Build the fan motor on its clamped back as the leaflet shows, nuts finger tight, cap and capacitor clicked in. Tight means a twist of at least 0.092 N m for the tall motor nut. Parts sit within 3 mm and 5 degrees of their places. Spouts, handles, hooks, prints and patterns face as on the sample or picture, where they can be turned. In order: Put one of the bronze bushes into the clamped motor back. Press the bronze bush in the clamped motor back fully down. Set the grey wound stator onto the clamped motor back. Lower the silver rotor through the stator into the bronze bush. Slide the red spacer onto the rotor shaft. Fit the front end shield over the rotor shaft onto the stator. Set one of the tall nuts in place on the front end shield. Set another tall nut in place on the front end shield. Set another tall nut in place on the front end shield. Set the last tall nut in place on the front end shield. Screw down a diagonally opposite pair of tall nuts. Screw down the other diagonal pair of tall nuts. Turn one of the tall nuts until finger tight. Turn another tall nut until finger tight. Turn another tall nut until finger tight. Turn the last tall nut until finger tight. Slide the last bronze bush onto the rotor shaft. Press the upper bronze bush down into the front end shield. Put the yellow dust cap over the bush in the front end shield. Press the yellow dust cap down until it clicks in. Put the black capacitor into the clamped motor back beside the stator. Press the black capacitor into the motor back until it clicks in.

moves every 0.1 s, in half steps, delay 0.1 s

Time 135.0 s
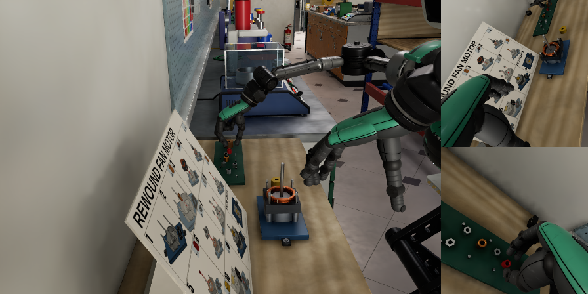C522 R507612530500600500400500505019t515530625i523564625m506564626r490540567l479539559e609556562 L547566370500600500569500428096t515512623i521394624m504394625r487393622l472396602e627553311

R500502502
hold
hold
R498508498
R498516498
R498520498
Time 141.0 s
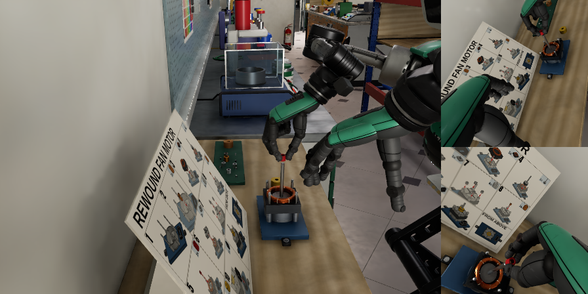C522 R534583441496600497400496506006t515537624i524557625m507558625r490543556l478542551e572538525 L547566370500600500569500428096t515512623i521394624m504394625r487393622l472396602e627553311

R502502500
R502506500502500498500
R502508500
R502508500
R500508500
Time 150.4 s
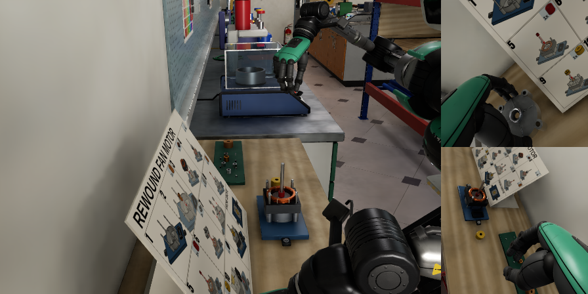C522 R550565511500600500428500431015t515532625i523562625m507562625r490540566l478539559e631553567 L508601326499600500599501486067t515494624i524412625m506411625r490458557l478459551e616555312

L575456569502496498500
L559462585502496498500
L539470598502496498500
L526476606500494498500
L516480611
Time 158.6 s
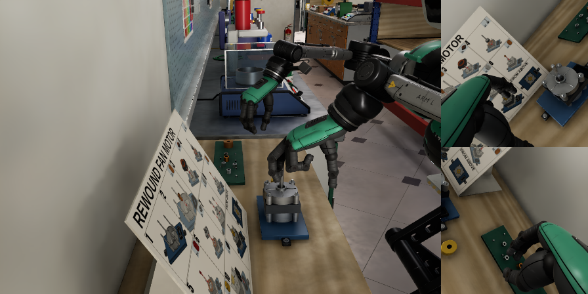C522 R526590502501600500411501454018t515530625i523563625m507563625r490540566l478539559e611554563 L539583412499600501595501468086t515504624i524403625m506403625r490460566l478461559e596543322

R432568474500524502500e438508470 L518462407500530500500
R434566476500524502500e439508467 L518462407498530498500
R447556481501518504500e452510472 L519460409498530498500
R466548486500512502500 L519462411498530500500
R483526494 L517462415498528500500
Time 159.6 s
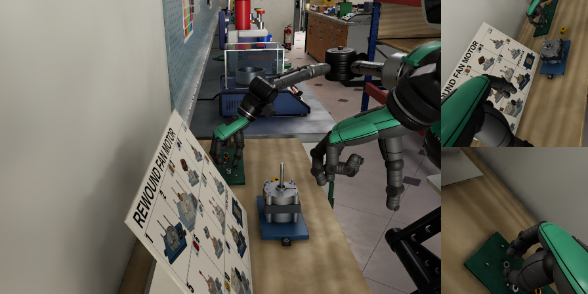C522 R505613495500600500403500477018t515530625i523563625m507563625r490540566l478539559e594558554 L547565370500600501569501428086t515504624i524403625m506403625r490460566l478461559e627553311

L500500500500500500500
L500500500
R500498500
hold
hold
hold
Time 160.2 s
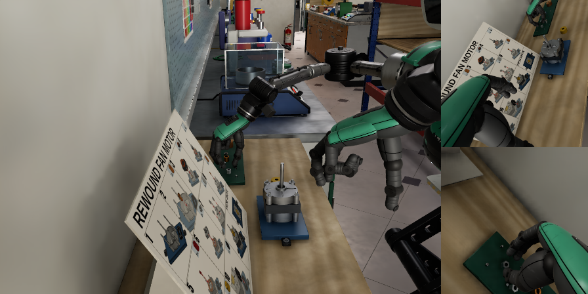C522 R505613495500600500403500477018t515530625i523563625m507563625r490540566l478539559e594558554 L547565370500600500569500428086t515504624i524403625m506403625r490460566l478461559e626553311

R502508502
R502518502
R502524502
R500522502
R500514500
R502504500
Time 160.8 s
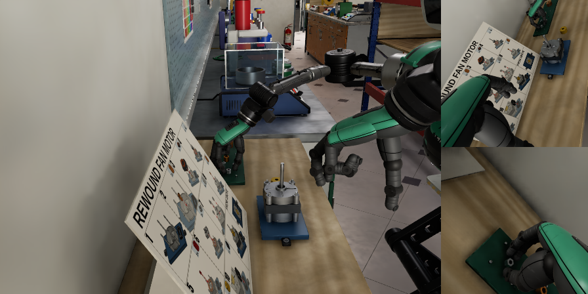C522 R505617495500600500403500477018t515530625i523563625m507563625r490540566l478539559e594559554 L547565370500600500569500428086t515504624i524403625m506403625r490460566l478461559e626553311

hold
hold
Rt500504500i500497500m500497500
Rt500506500i500495500m500495500
R498502500i500495500m500495500
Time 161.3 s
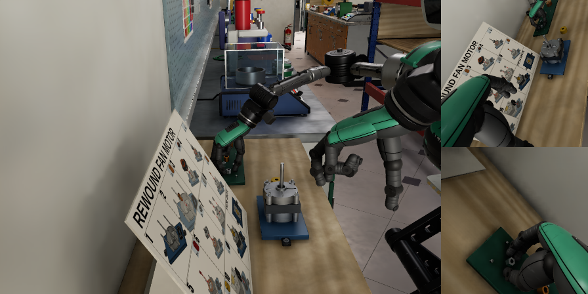C522 R505617495500600500403500477016t515531625i523562626m507562625r490540566l478539559e594560554 L547565370500600500569500428086t515504624i524403625m506403625r490460566l478461559e626553311

R498502500t500506500i500494500m500495500
Rt500506500i500494500m500494500
Rt500503500i500494500m500494500
Rt501505498i500498499m500499499
Rt501510496i499497498m499498498r500500498l500500499
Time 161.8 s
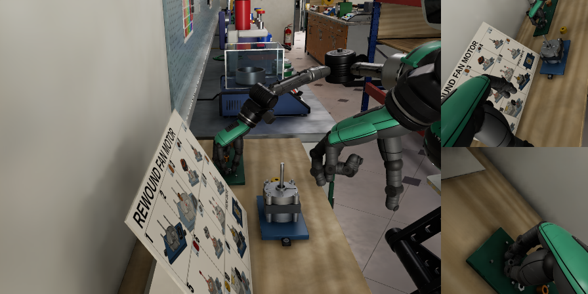C522 R505617495500600500403500477006t514535626i524556626m507555626r490540566l478539559e594560554 L547565370500600500569500428086t515504624i524403625m506403625r490460566l478461559e626553311

Rt501512496r500500497l501500497
Ri499495498m499496498
Rm500495498r500500497
Rr500500497l501501498
hold
R500500500r500500497l500500498
Rl500500498
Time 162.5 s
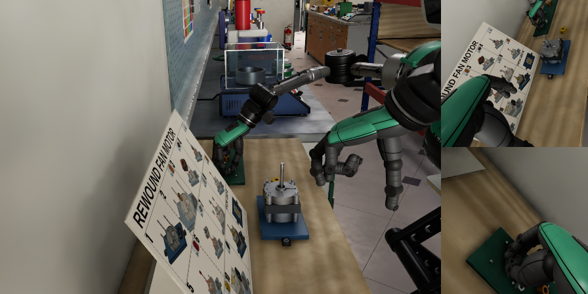C522 R505617495500600500403500477003t515537624i524556625m506555625r490540561l479540555e594560554 L547565370500600500569500428086t515504624i524403625m506403625r490460566l478461559e626553311

hold
R500498500r500501497l500501498
R500490500
R500480500
R500474500r499501499l500501499
R500474500
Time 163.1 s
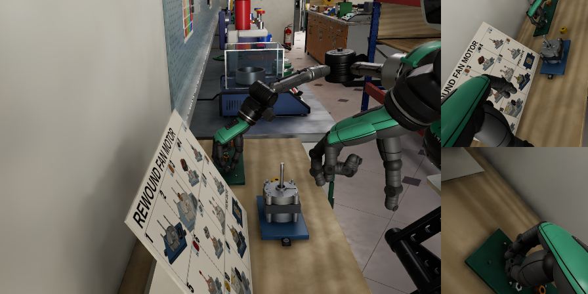C522 R505615495500600500403500477003t515537624i524556625m506555625r490541557l479541552e594559554 L547565370500600500569500428086t515504624i524403625m506403625r490460566l478461559e626553311

R500484500
Ri498494498r500502499
hold
hold
hold
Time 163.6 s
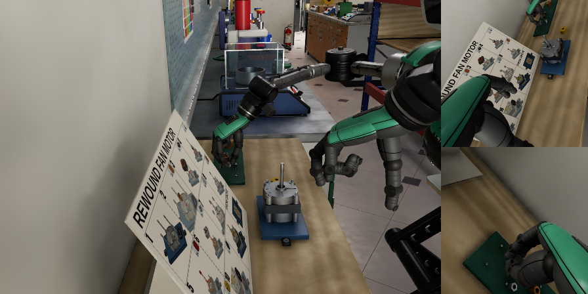C522 R505612495500600500403500477003t515537624i524556625m506555625r490543556l478542551e594558554 L547565370500600500569500428086t515504624i524403625m506403625r490460566l478461559e626553311

R512486468500502502500
R524470434
R531462413e471482477
R533460407500502502500
R534458405
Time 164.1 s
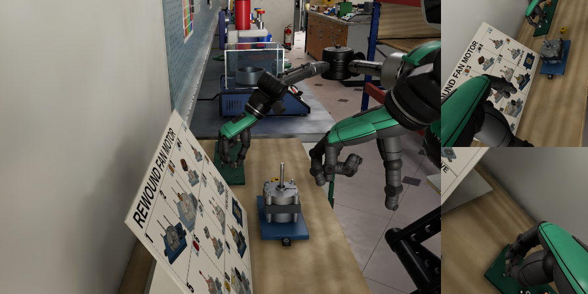C522 R510606481499600500402499478003t515537624i524556625m506555625r490543556l478542551e591557552 L547565370500600500569500428086t515504624i524403625m506403625r490460566l478461559e626553311

R535460407498502500500
R535458407e458478457
R535460407e458476453
R535460407500500502500e457476445
R535460407500502502500e458476439
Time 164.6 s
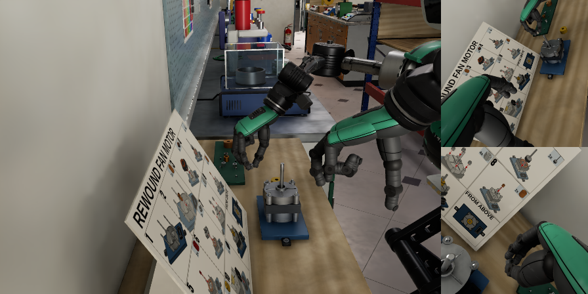C522 R519595456498600499402498480003t515537624i524556625m506555625r490543556l478542551e580551541 L547565370500600500569500428086t515504624i524403625m506403625r490460566l478461559e626553311

R533464409498502502500e462476436
R530476416e466482436
R522502437e476492453
R515524460500500502500e484506468
R508540483
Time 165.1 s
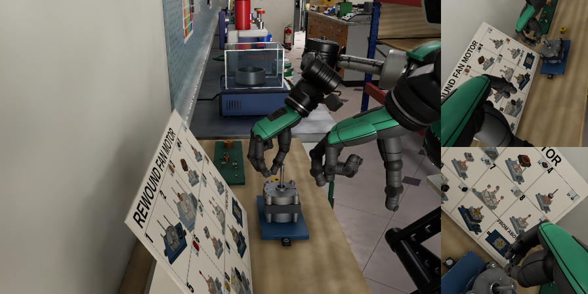C522 R526591435497600499402497481003t515537624i524556625m506555625r490543556l478542551e570546525 L547565370500600500569500428086t515504624i524403625m506403625r490460566l478461559e626553311

R503542494
R502526498
hold
R500500500
hold
hold
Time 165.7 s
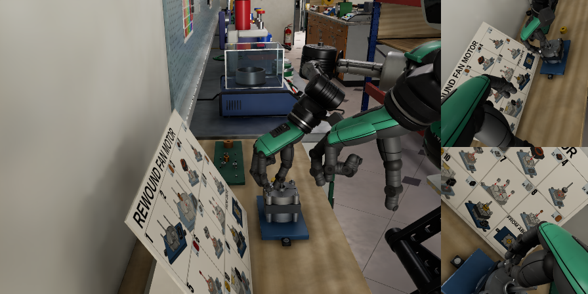C522 R527598433496600499402496481003t515537624i524556625m506555625r490543556l478542551e569550523 L547565370500600500569500428086t515504624i524403625m506403625r490460566l478461559e626553311

hold
R500502502
R500504502498500500500
R500506502
R498506500
R500506500500500498500
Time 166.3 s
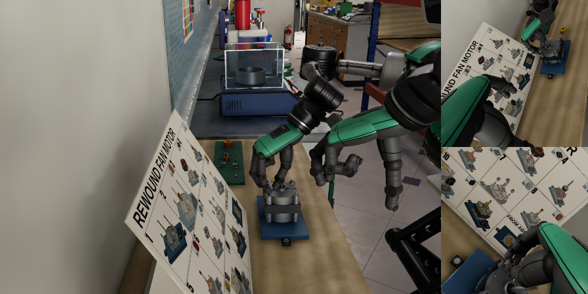C522 R527599434496600498402496481003t515537624i524556625m506555625r490543556l478542551e569551524 L547565370500600500569500428086t515504624i524403625m506403625r490460566l478461559e626553311

R500506500500506498500
R500504500500532500500
R500500500500554502500e482494450
R500500500500542502500
hold
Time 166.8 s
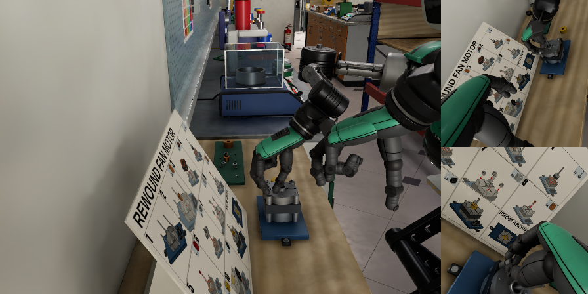C522 R527600434496600499400496502003t515537624i524556626m506555625r490543556l478542551e567551518 L547565370500600500569500428086t515504624i524403625m506403625r490460566l478461559e626553311

R500500500
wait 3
Rt501504499i499497499m500498499
Rt501500500i500501500m500499500
Rt500499500m500501500
Rt500499500i500502500m500502500
Rt500498500i500502500m500503500
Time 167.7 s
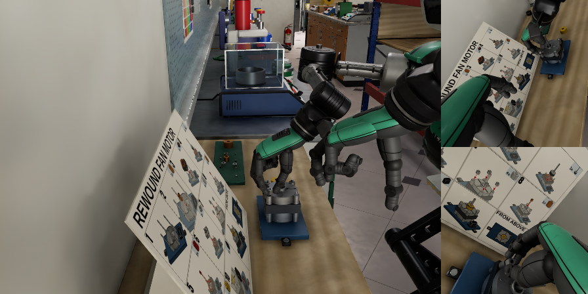C522 R526600434496600499400496509006t515535625i524557626m506556625r490543556l478542551e566550516 L547565370500600500569500428086t515504624i524403625m506403625r490460566l478461559e626553311

Rt500497500i500503500m500503500
Rt500494500i500507500m500508500r500498503l500499502
Rt500496500i500506500r500497504l500498505
Ri500503500m500504500r500498507l500499504
Rr500499505
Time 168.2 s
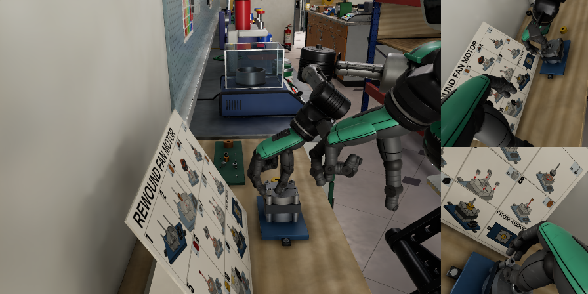C522 R526600434496600499400496509019t514530625i524564626m506564625r490541559l478540554e566550516 L547565370500600500569500428086t515504624i524403625m506403625r490460566l478461559e626553311

Rr500499503l501500502
Rr500500502
R500480502r500500502l500500502
R500444502r500500502l500500502
R499424508500500498500r500500502e507464507
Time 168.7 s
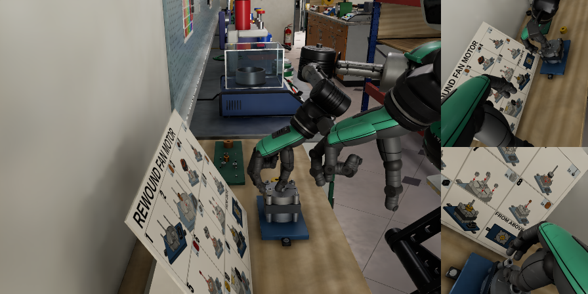C522 R526597434496600499400496509018t514530625i524563626m506564625r490540564l478540557e566550516 L547565370500600500569500428086t515504624i524403625m506403625r490460566l478461559e626553311

R495428521500498498500e512462519
R488448536500490500500l500500501e517482536
R482474551500478500500e523504558
R478504567502468498500l501499501e534518578
R472522582500464498500e545526587
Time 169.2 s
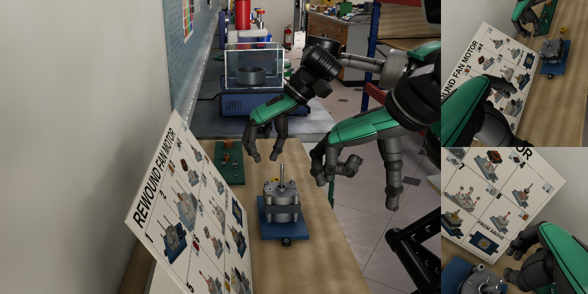C522 R523584443497600499400496498018t514530625i524563626m506564625r490540566l478540559e570544524 L547565370500600500569500428086t515504624i524403625m506403625r490460566l478461559e626553311

R469534589500464498500
R469540593500464498500
R469540593502462498500
R467538593502462500500
R467540593502464500500
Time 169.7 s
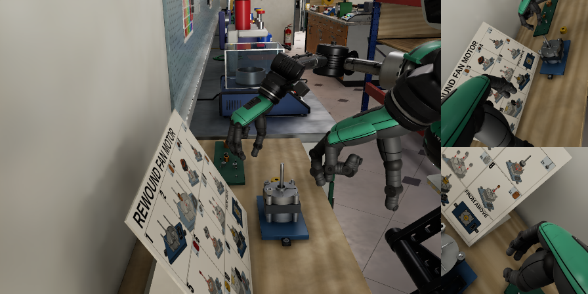C522 R515593467499600499407498464018t514530625i524563626m506564625r490540566l479539560e584553546 L547565370500600500569500428086t515504624i524403625m506403625r490460566l478461559e626553311

R469540593500464498500
R469538593500462498500e534514526
R467538593502462500500e520512516
R467540591502462500500e513516508
R469540591502462500500
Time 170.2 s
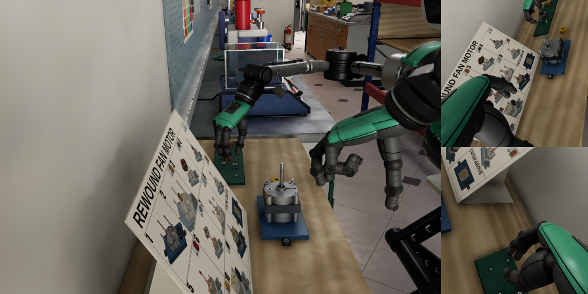C522 R507604492500600499424500435018t514530625i524563626m506564625r490540566l479539560e594558554 L547565370500600500569500428086t515504624i524403625m506403625r490460566l478461559e626553311

R474536578502468502500
R483538555502476500500
R490526532500486500500
hold
hold
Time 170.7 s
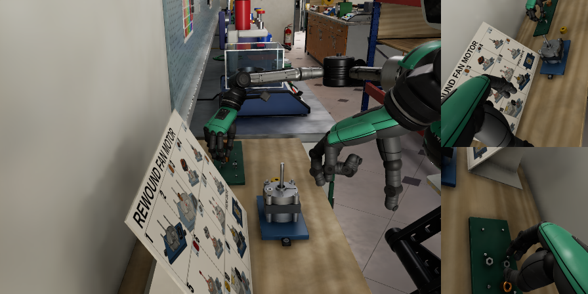C522 R501612507500600500440500420018t514530625i524563626m506564625r490540566l479539560e593563553 L547565370500600500569500428086t515504624i524403625m506403625r490460566l478461559e626553311

hold
hold
R498510500
R498520500
R500522500
